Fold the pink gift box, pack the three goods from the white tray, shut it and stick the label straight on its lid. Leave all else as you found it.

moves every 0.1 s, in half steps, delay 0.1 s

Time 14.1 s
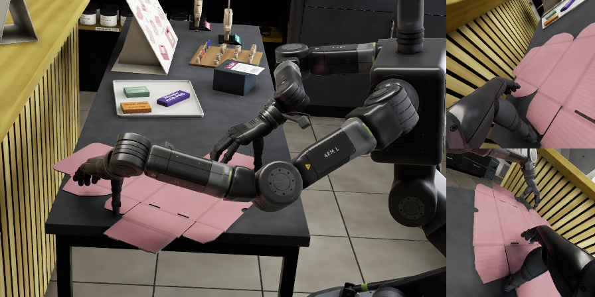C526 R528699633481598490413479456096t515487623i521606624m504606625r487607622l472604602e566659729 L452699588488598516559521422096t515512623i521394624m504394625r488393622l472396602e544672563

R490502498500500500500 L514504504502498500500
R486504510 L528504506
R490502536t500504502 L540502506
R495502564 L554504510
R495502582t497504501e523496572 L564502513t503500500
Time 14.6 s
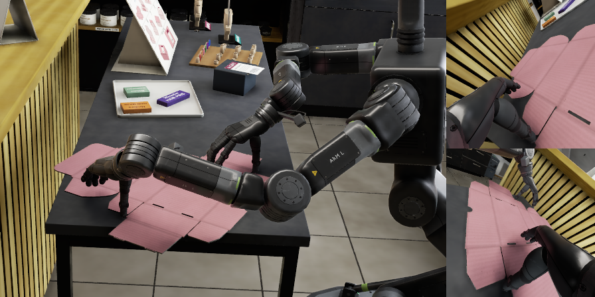C526 R526700637482598490413480456096t518487623i521606624m504606625r487607622l472604602e566658731 L457700589487598517559521422096t512512623i521394624m504394625r488393622l472396602e549675559

R493504588t496503501e527494576 L574502515t505500500
R491504590t495502500e533494578 L580502517
R489504588t494501500 L584504519t505500500
R487504584 L582504523t506500501
R489504576t495501500 L578504523
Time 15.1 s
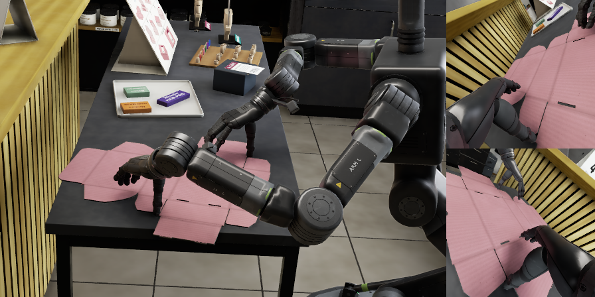C526 R523700658482598490413480456096t517489623i521606624m504606625r487607622l472604602e573657749 L476699593487598516559521422096t513512622i521394624m504394625r488393622l472396602e564678547

R489504566t495501499 L570504523t506500501
R490504546 L552502520
R494504526 Lt506499500
Rt495502500 L508502504
Rt495503500 L502502502
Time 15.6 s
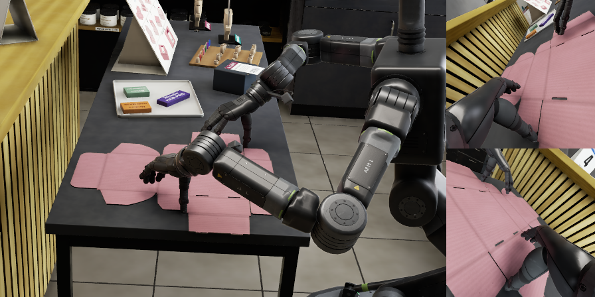C526 R521700669482598490413480456096t515488622i521606624m504606625r487607622l472604602e579656759 L488700597487598516559521422096t516513623i521394624m504394625r488393622l472396602e574677540

Rt496504500 Lt503498501
Rt498505501
Rt498504501 Lt503499501
Rt498505501 Lt502498501
Rt500504501 Lt503498501 B498499500
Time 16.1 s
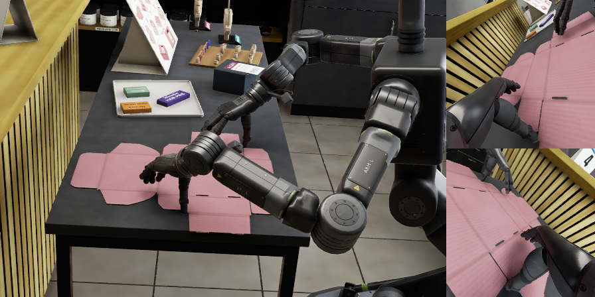C526 R521700669482598490413480456096t513489622i521606624m504606625r487607622l472604602e579656760 L488700597487598517559521422096t517513623i521394624m504394625r488393622l472396602e574677539

Lt502497501 B492493500
Lt501497501 B482483500
Rt501502501 B472472500
Rt502496499 Lt506498501 B463464499
Rt503494499 Lt507498501 B457459499
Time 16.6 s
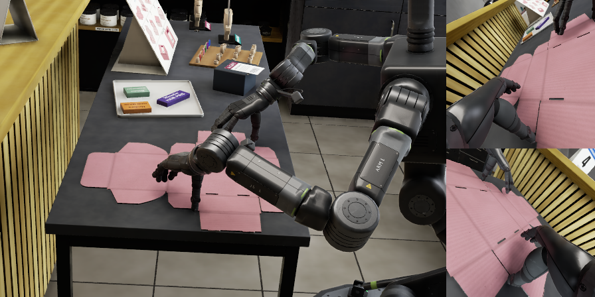C526 R530699674482598491413480456094t512497624i521606624m504606625r487607622l472604602e588655764 L498700602488598516559520422096t512512623i521394624m504394625r488393622l472396602e582677543

Rt503495499 Lt507498501 B454458499
Rt504497500 B455458499
B460462499
Rt504498500 B466467500
B475476500
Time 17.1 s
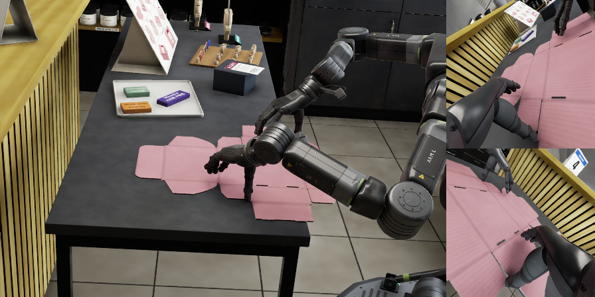C526 R560700688481598491413479456096t516492623i521606624m504606625r487607622l472604602e616656777 L527699616487598517559521422096t516512623i521394624m504394625r488393622l472396602e611677556

Rt502501500 B485486500
Rt502501500 Lt503499500
Lt502499500
hold
Rt502502500
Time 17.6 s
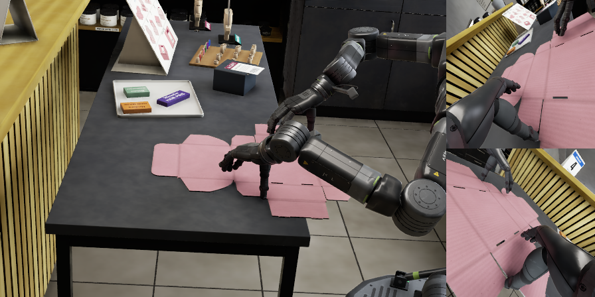C526 R566700691481598490413479456096t516490623i521606624m504606625r487607622l472604602e626656781 L533699618488598517559521422096t519513623i521394624m504394625r488393622l472396602e620677561

Lt499497501
Lt498497501
Lt498497501
Lt497496501
Rt502501501
Lt497495501
L502498500500500500500t497495501
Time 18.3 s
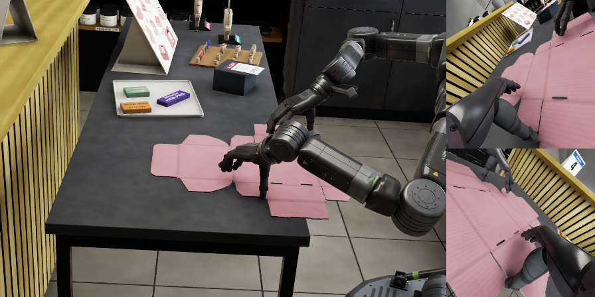C526 R566700691481598490413479456096t516490623i521606624m504606625r487607622l472604602e625656781 L533700618488598517559520422096t517513623i521394624m504394625r488393622l472396602e619677560

Lt497494501
Rt501501500 Lt497495501
Rt500501500
Lt499497500
Rt500502500 Lt499498500
hold
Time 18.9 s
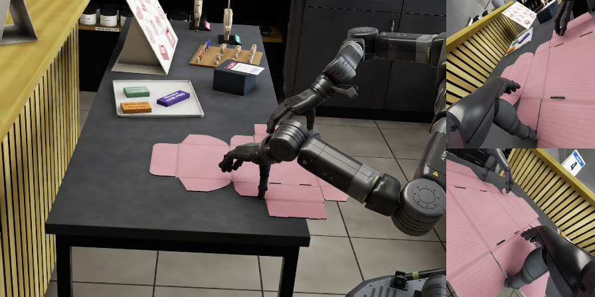C526 R566700691481598490413479456096t516491623i521606624m504606625r487607622l472604602e625656781 L533699618488598516559520422096t514509623i521394624m504394625r488393622l472396602e619677560

Rt500501500 Lt500498500
R502498502 Lt501498501
Rt499500500
hold
Lt501498500
Lt502498500
Lt502499500
hold
hold
Lt502499500
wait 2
Lt502499500
hold
Lt503499501
hold
L502498502
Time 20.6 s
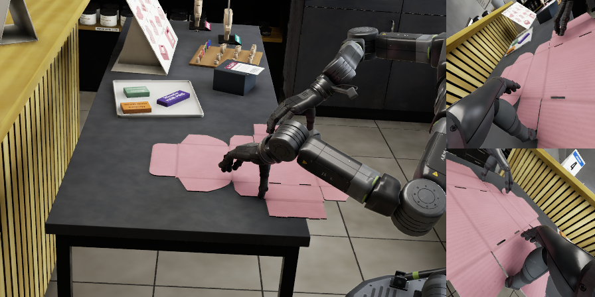C526 R566700691481598490413479456096t516492623i521606624m504606625r487607622l472604602e626656781 L533699618488598516559520422096t515509623i521394624m504394625r488393622l472396602e619677560

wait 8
Lt502500500
Lt502499500
hold
Lt502500500
Rt501500500
hold
hold
hold
hold
hold
hold
hold
Lt501499500
hold
hold
hold
hold
hold
hold
Rt502500501
hold
hold
Rt501501500
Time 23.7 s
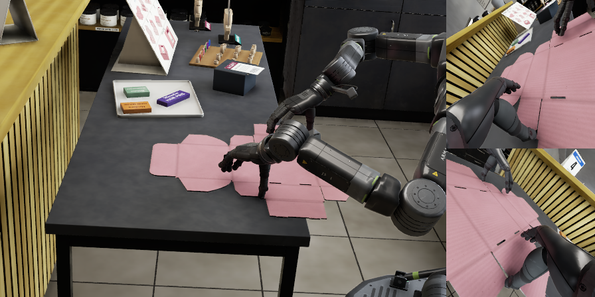C526 R566700691481598490413479456096t516491623i521606624m504606625r487607622l472604602e626656781 L533699618488598516559520422096t516509623i521394624m504394625r488393622l472396602e619677560

hold
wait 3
R504496506 L500496496
R506486510t500501500 L498488492
R506456512t500499500 L496456490
R506432512t499496500 L498430490t499503500
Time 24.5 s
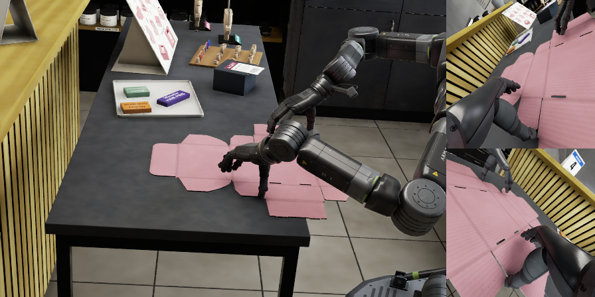C526 R566699692481598490413479456096t517492623i521606624m504606625r487607622l472604602e626656782 L533699618489598517559520422096t517508623i521394624m504394625r488393622l472396602e619677560

R506444508 L500442494t499504500
hold
hold
Lt499500500
hold
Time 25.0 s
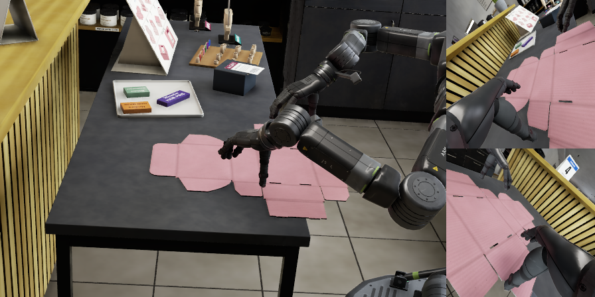C526 R567690693481598490413479456096t515488623i521606624m504606625r487607622l472604602e626650783 L532690616488598517559520422096t516512623i521394624m504394625r488393622l472396602e617673559

Lt504497501i500497499m500499500
L504496502t531479502i501487494m500492499r500497499
Lt556448490i503478488m500478495r499488496l498496497
Lt555421470i505468477m500465486r497475488l494493495
Lt521410454i505474479m500468483r496472484l491487489
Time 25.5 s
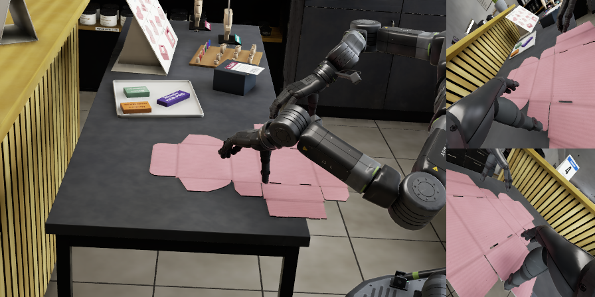C526 R567690693481598490413479456096t515488623i521606624m504606625r487607622l472604602e626651783 L532690616488598517559520422095t545494625i522384620m504385624r487389620l472395602e617673559

Lt487429459m500479486r496480486l490484486
Li501494494m500489491r498489491l493488489
Li500497496m500494494r499493493
Lt493495498i500497496m501495495r499494493l499497497
Rt505503501i500503499 Li500497496l500500499
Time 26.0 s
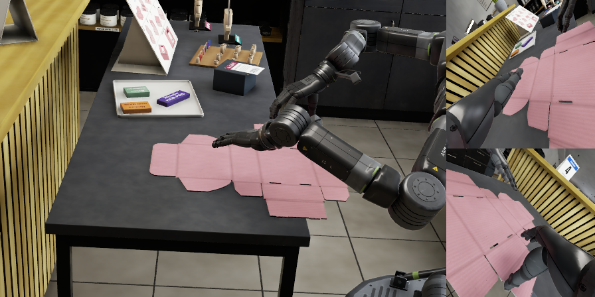C526 R567690693481598490413479456096t515488623i521606624m504606625r487607622l472604602e626651783 L532690616488598517559520422029t558398575i527359600m504350605r483359602l461380589e617673559

Rt533524501i501513494m500508499r500503499 Li500499498
Rt556554489i503522488m500522495r499512496l498504497 Lt497499500r500499499
Rt554580469i505532477m500536486r497525488l494507495 Lt499500500l499496495
Rt518589453i505526479m500532483r496528483l491513489 Lt501500500
Rt486568460m501520486l490516486 Lt501500500
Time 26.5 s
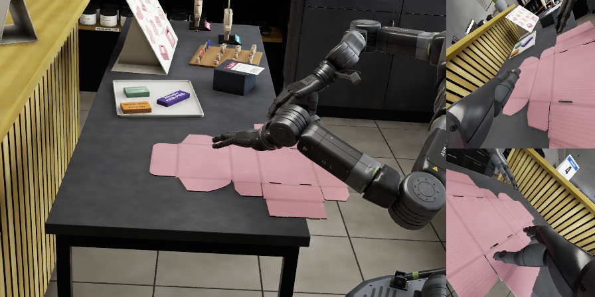C526 R567690693481598490413479456077t571535615i524626614m504628621r486619617l470606601e626651783 L532690616488598517559520422029t554396575i527357597m505347602r482355597l461382591e617673559

Ri501506494m501510491r498510492l493512489 Lt501500500
Rt489512492i500503496m500506495r499508492
Rt493505498i500503496m500504496r499507493l499503497 Lt502501500
R518506494500498502500i500503496m500504497l500500499 L496508484
R546522480498496502500i500502498e500516498 L486528456500504502500t501500500
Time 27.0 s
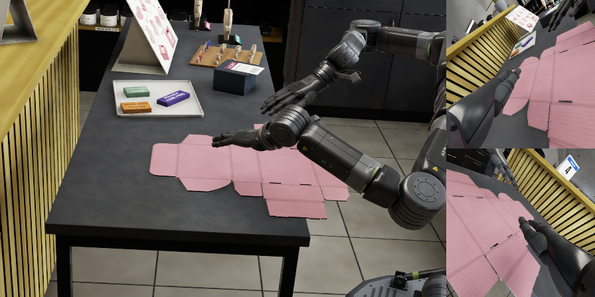C526 R567690693481598490413479456030t560602575i526642599m504651604r483643599l461621588e626651783 L532690616488598517559520422030t556396575i527357597m505347602r482355597l461379588e617673559

R572536467498496504500 L477544428502510502500t499499500
R586542461498496504500t501500499m500500499l499504495 L473552414502516502500
R592544457498494504500m500499500 L467554408502518502500t500500499
R592546457498494504500t500500499 L465556412502520502500t499500500
R592546457498494506500t499500500m500499500e498558472 L467558420502518504500
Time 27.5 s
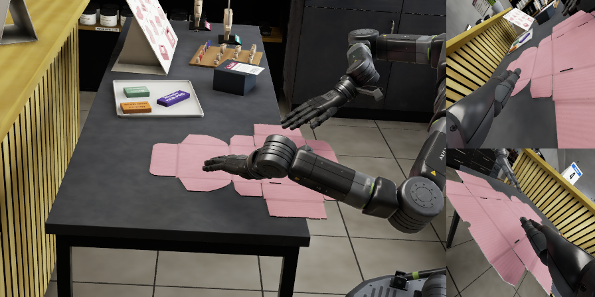C526 R584699685479597488415476453029t557604574i527644597m504652604r482645597l461620589e627660782 L526701599489597520551523417030t556396574i527357597m505347602r482355597l461379588e616676562

R592546457496494506500m500499500e500558468 L469560430502518504500
R586544461496494504500m500503495 L480546450500514502500
R580542463498494504500 L492522478
R560534473
R532526486
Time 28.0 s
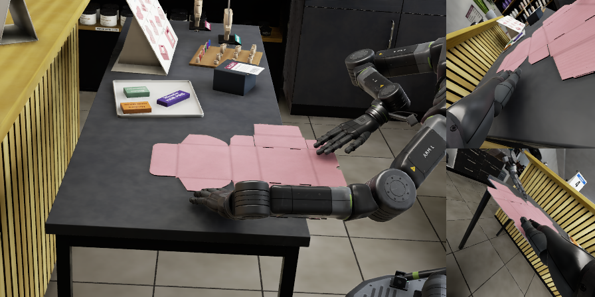C526 R606711675475596484419471450028t556604574i527644597m504649607r482645597l461621588e628676774 L520713584490597523539525412030t556396574i527357597m505347602r482355597l461379588e605676570

R510524498500498500500e504510496
R500522502m500499500
R500524502m500502497
R502522502m500503496
R504518502 L498498516502500502500
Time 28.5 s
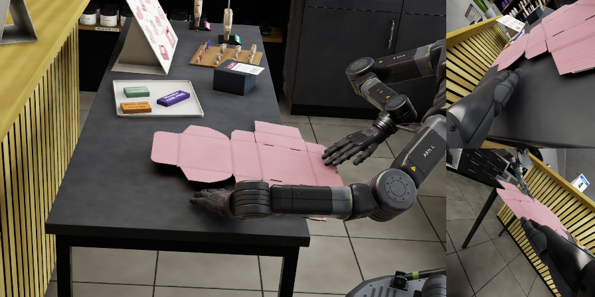C526 R609717673474595484420470449028t556604574i527644597m504649607r482645597l461621588e629681772 L520713584490597523540525412030t556396574i527357597m505347602r482355597l461379588e605676570

Rm500504495 L494504542506500504500
Rm500504494 L489508564510500504500l500501501
Rm500504494 L487510570512502506500l499498497
Rm500504494 L487504556514506506500
Rm500503494 L492496536516512508500l499497496
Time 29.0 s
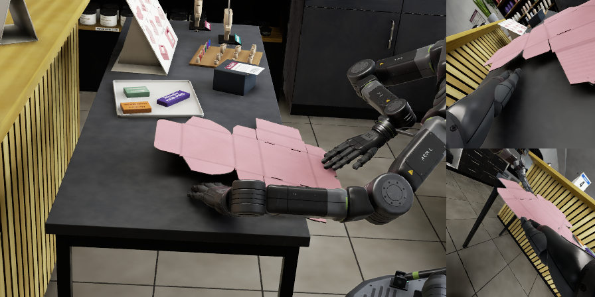C526 R610720673475595484420470449029t556604574i527644597m504652604r482645597l461621588e631682773 L517715595487595528539531413030t556396574i527357597m505347602r482355597l461380589e604681573

Rm500504493 L494490520514510506500
Rm500504492l500499501
Rm500505492l500502497 L502494504502502500500
Rm500501498
Rm500497504
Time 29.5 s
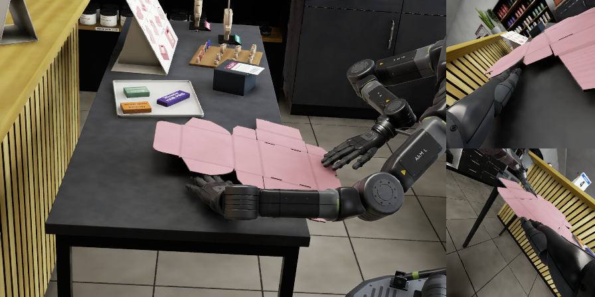C526 R610720673475595484420470449031t556604574i527644597m504656597r482645597l461620589e630682773 L515715600486592537532540414030t556396574i527357597m505347602r482355597l460380589e601681577

hold
Rm500497504l499502497
L502496500
L502498498i500500501
hold
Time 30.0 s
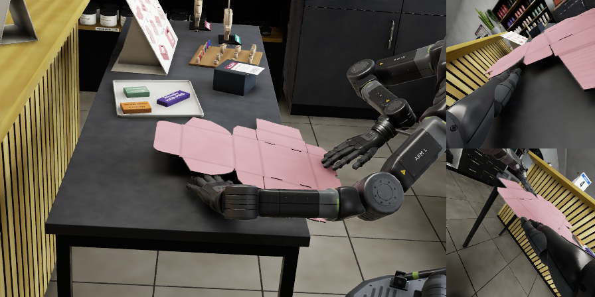C526 R610720673475595484420470449030t556604574i527644597m504654601r482645597l461620588e630682773 L516715600486592537532540414030t556396574i527357597m505347602r482355597l460380589e601681577

L502496500
Li501500500
Li500500499
R500496500
R500482500
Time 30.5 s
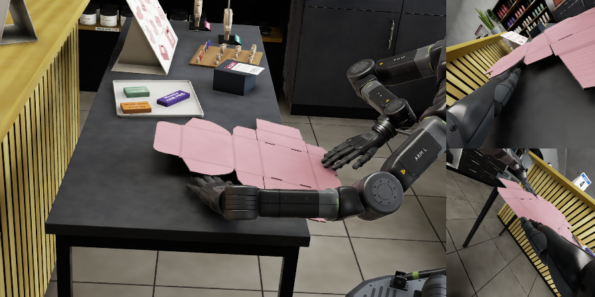C526 R610720673475595484420470449030t556604574i527644597m504654601r482645597l461620589e630682773 L515715600486592537532540414030t556396574i527357597m505347602r482355597l460380588e601681577

R498468498
R494460498e480474494 Li500500501
R484462498500498500500 Li500499500
R452468502500492500500
R420476505500488500500
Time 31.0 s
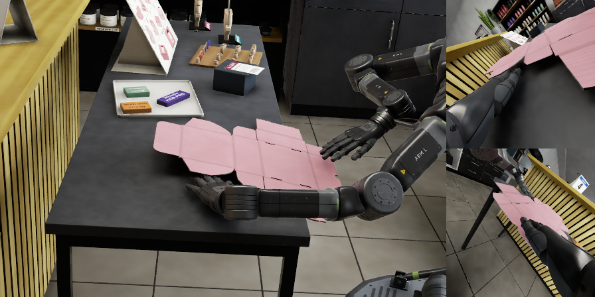C526 R607712672475595484420470448030t556604574i527644597m504654602r482645597l461620588e627677772 L515715600486592537532540414030t556396574i527356597m505347602r482355597l460379588e601681577

R400484507500486500500e488444520
R398494505498486500500e486448512
R404504505498488502500 Ll500498497
R420516505498492502500
R452528502500496500500
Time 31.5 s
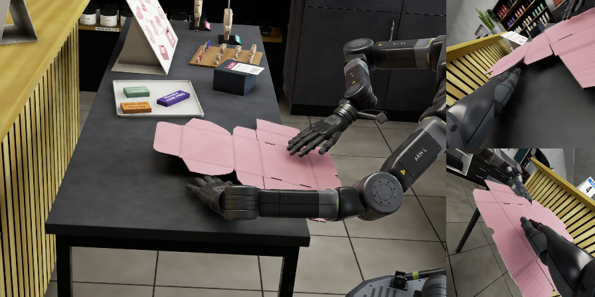C526 R582711673477595481427470439030t556604574i527644597m504654602r482645597l461621588e624665776 L515715600486592537532540414030t556396574i527356597m505347602r482355597l460379588e601681577

R480536502
R498540500
R502540502m500498502r500499501
R502534502i500497503l500502497 Lm500499499
Ri500496504m500497504r500497504 Li500503503
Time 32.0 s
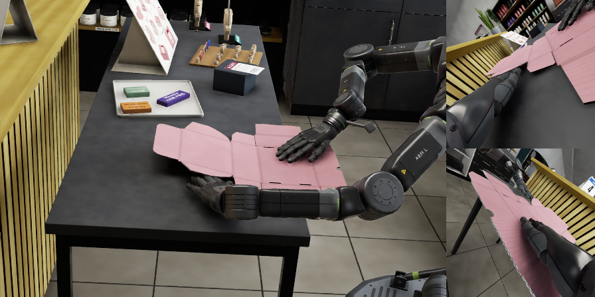C526 R577718673474594479428467439033t556604574i526647593m504657597r482648594l460622586e625670774 L516715600486592537532540414030t556396574i527356597m505347603r482355597l461380588e601681577

Ri501496504m500497504l500501498
Rt501500500i501496505m500496505r500495506 Li500502501
Ri501496504m500495506l499500498 Li500499498
R506520504m500495507r501494507l499500498 Li501497496
R506524504t499500500i500495505m500494507l499500498 Li501496495
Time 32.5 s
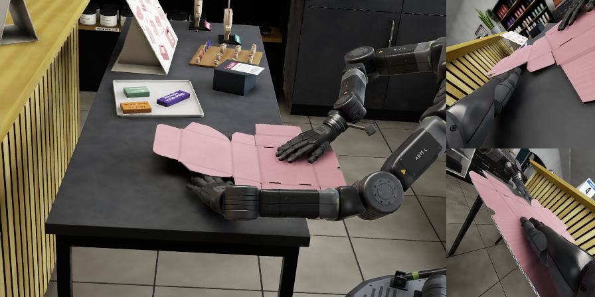C526 R577718672473594478429465439033t556604574i527647593m504657597r482648594l460623585e626672775 L516715600486592537532540414028t556396574i526360600m504346602r482355597l461380588e601681577

R506526504m500493509r501493508l499500498 Li501496495
R506528504m500492510l499500497
Rt499500501i501495506m501491511r501492509l499501496 Li500498497
Rt501499501i501494507m501489513r501491510l500500498
Ri501494508m501488513l500499499
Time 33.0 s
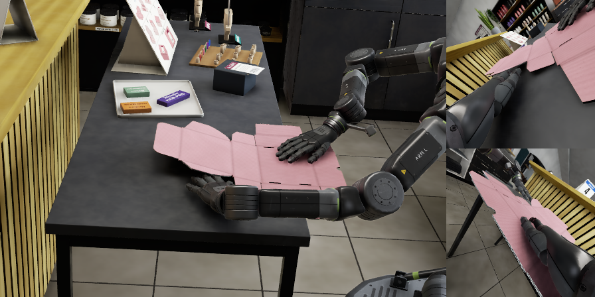C526 R577719672472593477429464439033t555604574i527647592m504658597r482648594l460624582e627673775 L516715600486592537532540414029t556396574i527358597m504346602r482355597l461379588e601681577

Rt499500501m501487514r501490511l501498503 Li499497497
Rt500500501i500494508r501489511l501498504
R508528506i500492509m500487514r501489512l500500502 L502496504502500502500i499497497
R508530506t499500501i500491510r501489512l500500501 L512496512514506504500
Rt499500501i500490511m500487514l500499501 L524494518524512508500
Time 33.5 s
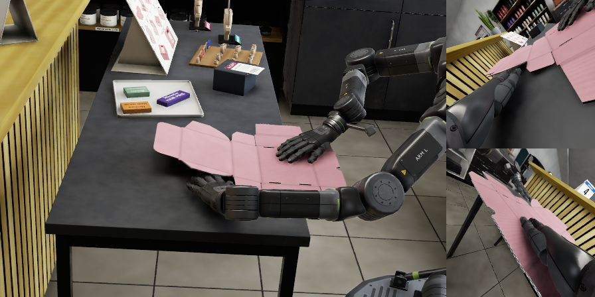C526 R577718672471593477430463439032t556604574i527646594m504656598r482647595l460623585e627673775 L516715600485591538531541414030t555396574i526356596m504346602r482355597l461379588e601681577

Rt500499501m500486514r501488512l500499501 L528484518524520514500
Rt501499501i500490512m500486515l500499502 L524466516518526520500i502498499
Ri500489512m501485515 L526452516508530524500i503499499
Rt499500500i500491510m501485515r501488511l500501500 L530444516500532524500i504498498
Ri500490511r500488511 L538444514492530524500i505498497
